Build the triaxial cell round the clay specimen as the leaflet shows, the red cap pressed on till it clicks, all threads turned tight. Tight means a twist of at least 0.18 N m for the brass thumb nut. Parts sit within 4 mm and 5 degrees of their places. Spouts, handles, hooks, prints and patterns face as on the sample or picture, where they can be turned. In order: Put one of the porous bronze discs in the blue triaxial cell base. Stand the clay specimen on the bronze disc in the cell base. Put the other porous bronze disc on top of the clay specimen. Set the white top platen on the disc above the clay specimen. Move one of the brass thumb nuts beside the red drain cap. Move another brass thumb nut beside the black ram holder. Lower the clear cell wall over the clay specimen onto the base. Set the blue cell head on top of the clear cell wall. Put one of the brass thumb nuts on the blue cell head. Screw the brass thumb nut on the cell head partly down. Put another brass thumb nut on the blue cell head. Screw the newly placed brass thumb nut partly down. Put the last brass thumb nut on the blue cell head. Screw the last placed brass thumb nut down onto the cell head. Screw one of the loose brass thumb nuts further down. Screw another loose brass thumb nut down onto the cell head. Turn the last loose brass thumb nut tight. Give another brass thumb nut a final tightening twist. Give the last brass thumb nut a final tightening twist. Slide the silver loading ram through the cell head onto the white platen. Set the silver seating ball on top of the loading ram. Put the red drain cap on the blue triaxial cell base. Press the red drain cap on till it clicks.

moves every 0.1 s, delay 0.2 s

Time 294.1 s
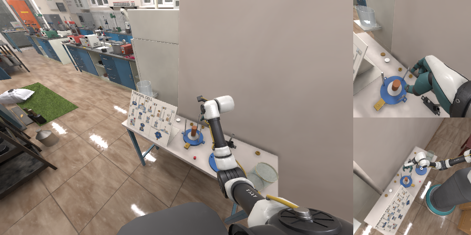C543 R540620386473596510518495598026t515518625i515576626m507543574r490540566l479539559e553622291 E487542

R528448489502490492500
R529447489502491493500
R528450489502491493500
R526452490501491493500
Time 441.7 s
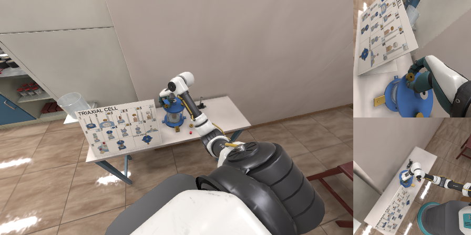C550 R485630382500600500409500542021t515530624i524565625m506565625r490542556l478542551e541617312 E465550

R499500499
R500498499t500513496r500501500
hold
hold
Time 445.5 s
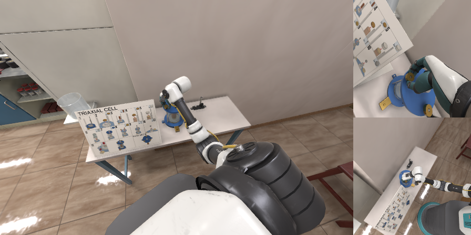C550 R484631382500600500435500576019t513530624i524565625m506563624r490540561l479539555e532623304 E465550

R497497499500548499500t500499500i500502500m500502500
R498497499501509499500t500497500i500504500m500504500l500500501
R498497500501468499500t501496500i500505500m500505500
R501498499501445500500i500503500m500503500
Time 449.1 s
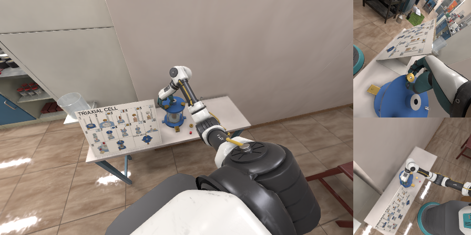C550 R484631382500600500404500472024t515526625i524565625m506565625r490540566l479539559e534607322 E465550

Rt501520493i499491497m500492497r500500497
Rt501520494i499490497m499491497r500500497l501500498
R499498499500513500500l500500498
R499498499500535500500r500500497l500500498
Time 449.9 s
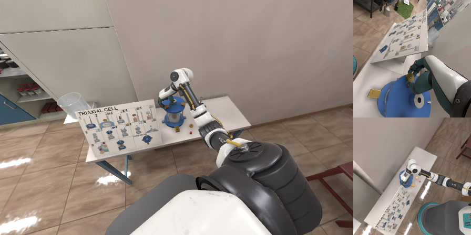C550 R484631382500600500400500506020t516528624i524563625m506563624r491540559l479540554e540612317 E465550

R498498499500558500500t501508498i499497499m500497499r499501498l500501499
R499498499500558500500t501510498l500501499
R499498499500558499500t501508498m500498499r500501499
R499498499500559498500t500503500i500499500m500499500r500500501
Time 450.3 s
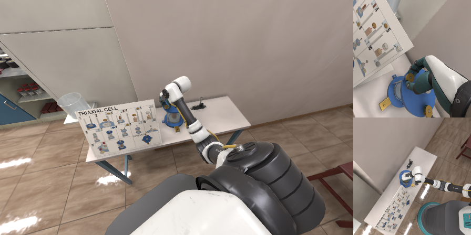C550 R484631382500600500434500575021t515527624i524563625m506563624r490541557l479541552e533622305 E465550

R499498499500551498500t500499500i500501500m500501500r501499501l500499501
R499498499500513499500t500497500i500504500m500503500
R499498499500471499500t501497500i500504500m500504500
R502499499500446499500
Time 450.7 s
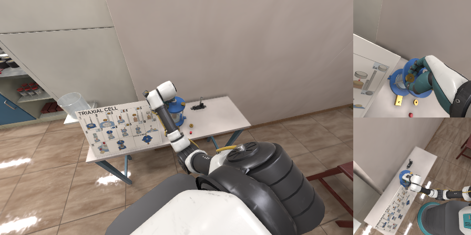C550 R484631382500600500502500600023t514526625i523564625m506564625r490541557l478541551e513624296 E465550

R502498498501441500500
R501499498500441500500m500501500r500500501
R499498498500442500500i500501500m500502500r499499502l500500502
R498499498500441500500i500502500r499501504l501499505
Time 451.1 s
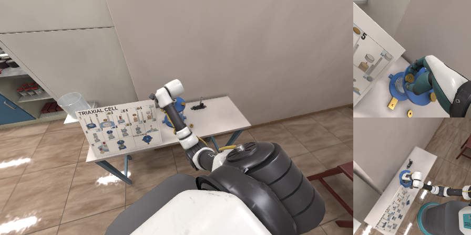C550 R485631382500600500454500589030t515523624i523568625m506568625r491541557l478541552e526624301 E465550

R498498498500438500500t500503500i500499501m500499501r499500508l501499507
R499498499499437501500t500506500i500497501m500496501
R500497499499437501500i500496500
R500498499500468501500t500507499i500497499m500497499r500500501
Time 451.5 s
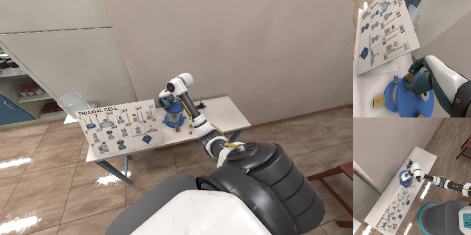C550 R484631382501600501405501532031t515523624i524569625m506569625r490541562l479540557e540616313 E465550

R499498498500513501500t500514496i499494498m500495497r500500497l500500498
R500499498500549500500i499495498
R500497497500561500500t501514496i499495498m500496498r500500497l501500497
R499497498500562500500t502515495i499493498m500495498r500500497l501501498
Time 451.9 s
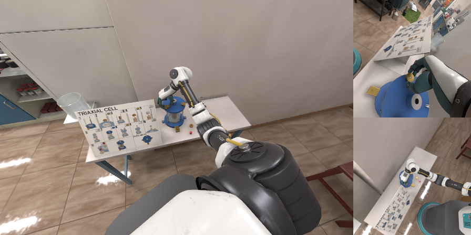C550 R484631382501600500400501491022t516528624i524565625m506564625r490540565l479539559e538610319 E465550

R498497499501560500500t503516495i499491498m500494498l501501498
R498497499501558500500t503517494m500493497r500500497l500500498
R498497499501557500500t503519494i498490497m500492497r500500497l500500498
R498497499500558500500t502512497i499494499m500496499r500500499l500500499
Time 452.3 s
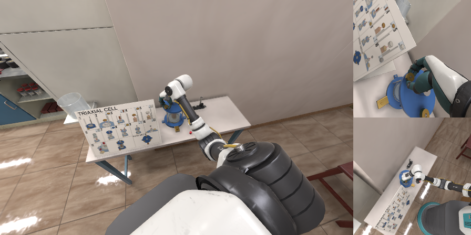C550 R484631382500600500423501564020t515529624i524565625m506564624r490540561l479540556e536621307 E465550

R498497499500560499500t500502500i500499500m500499500r500500501l500500501
R498497499500554499500t500498500i500502500m500502500
R498497499501534499500t501497500i500504500m500504500
Rt501496500i500505500m500505500
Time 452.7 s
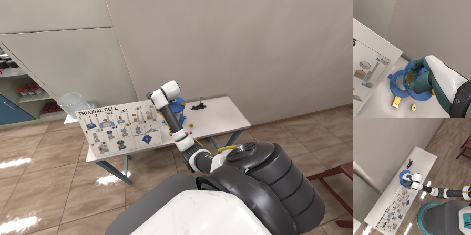C550 R484631382499600500489500599021t514528624i524565625m506564624r490540560l479540554e516625297 E465550

R500498499500503499500
Rr500500501l501500501
Rt501498500m500502500r500500502l500500502
R499497498i500501500l500499502
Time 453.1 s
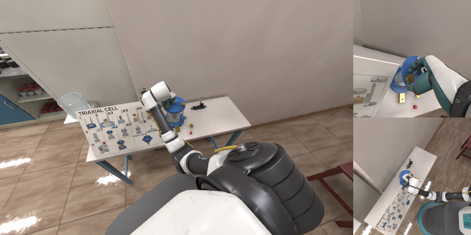C550 R485631382500600501518500598030t514524624i524570625m506569625r490540561l479540555e509623295 E465550

R501487497500499500500m500502501r500500502l500499503
R504473495t500496500i500504500m500504501r500500502
R517469487500496500500r500500502
R531476476500493499500r500500502
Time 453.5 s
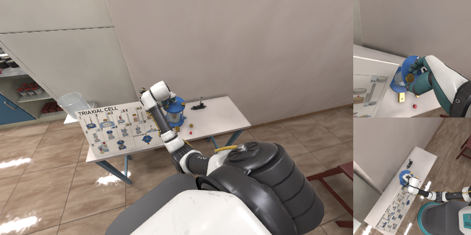C550 R484630382500600500519500598033t515523624i524571625m506571625r490540563l478539558e508623296 E465550

R543489467500490499500
R547498465500490500500
R545503473499490500500
R540505484499491500500
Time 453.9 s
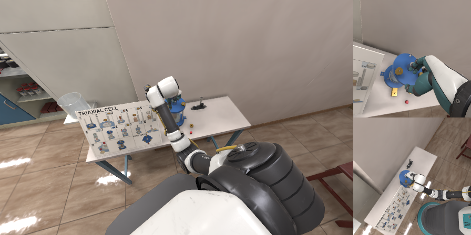C550 R495621375501600501511499599040t515519624i524575625m506574626r490540566l479539559e517625296 E465550

R535505493499491500500
R531505501500492500500
R527504509500493500500
R524505515500494500500
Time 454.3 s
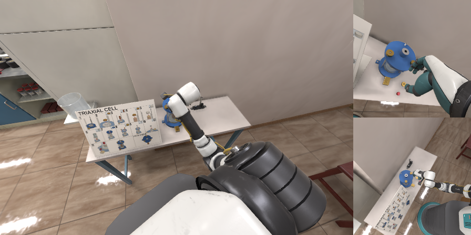C550 R510623368501600500498500600040t515519624i524575625m506574626r490540566l479539559e548626295 E465550

R524508518500494500500
R523520519500494500500
R521534518500494501500
R514548513
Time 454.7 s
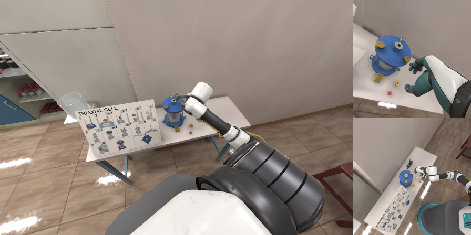C550 R521626372501600500489500599040t515519624i524575625m506574626r490540566l479539559e580608300 E465550

R506554506
R499557501500500500500
R498555499
R498549499
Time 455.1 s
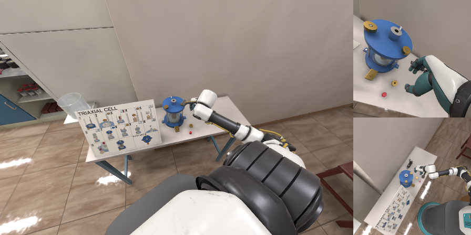C550 R527642378500600500484500599040t515519624i524575625m506574626r490540566l479539559e586605296 E465550

R499542499
R499533500
R499525500
R499514500
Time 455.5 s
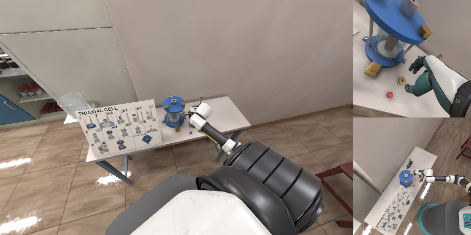C550 R527661378500600499484501599040t515519624i524575625m506574626r490540566l479539559e575619287 E465550

hold
R499499499
hold
hold
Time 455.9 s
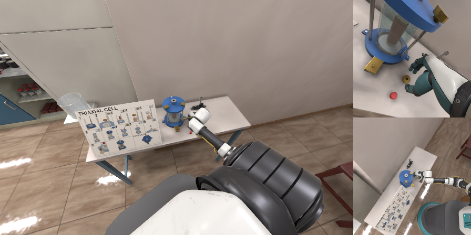C550 R527669378500600500484500599040t515519624i524575625m506574626r490540566l479539559e572622284 E465550

R499506500
R499512500
R499516500
R499512500
R499507499
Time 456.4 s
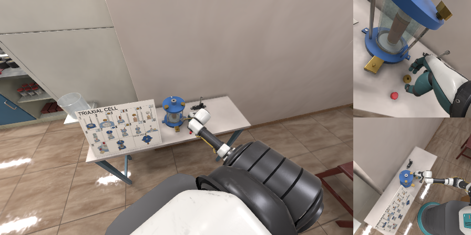C550 R527671378500600500484500599040t515519624i524575625m506574626r490540566l479539559e570623284 E465550

hold
hold
Rt500505500i500495500m500495500
hold
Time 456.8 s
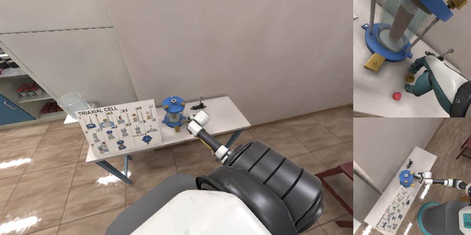C550 R527675378500600500484500599040t515519624i524575625m506574626r490540566l479539559e569624283 E465550

Rt500505500i500495500m500495500
Rt500504500i500495500m500495500
Rt500504500i500495500m500495500
Ri500495500m500495500
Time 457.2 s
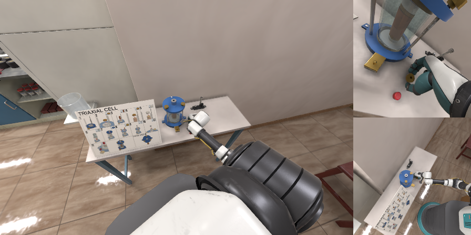C550 R527675378500600500484500599031t515524624i524570625m506569626r490540566l479539559e569624283 E465550

Rt500504500i500495500m501494500
Rt500499500i500495500m501499500
Rt500502500i499499500m500498499
R499499500t501508498i499498499m499497498r500500499l500500499
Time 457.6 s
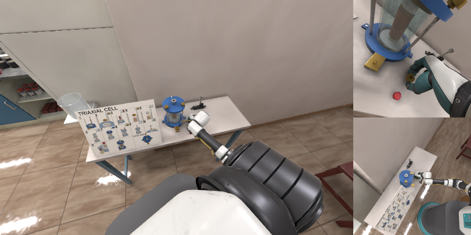C550 R527675378500600500484500599023t515526624i524564626m506564626r490540566l479539559e569624283 E465550

Rt502514496i499496498m499495497r500500497l501500497
Rt502514496i499495498m500494498
Rt501513497i499493498r500500497
Rm500493498r500500497l501501498
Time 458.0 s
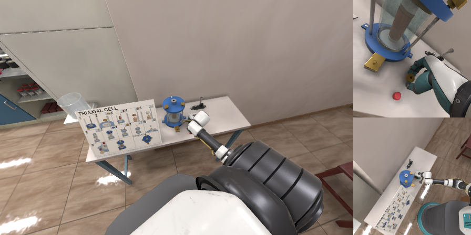C550 R527675378500600500484500599021t515527624i524564625m506563625r490540565l479539558e568624283 E465550

Rl500500498
Rr500500497l500500498
Rm500494498r500500497l500500498
hold
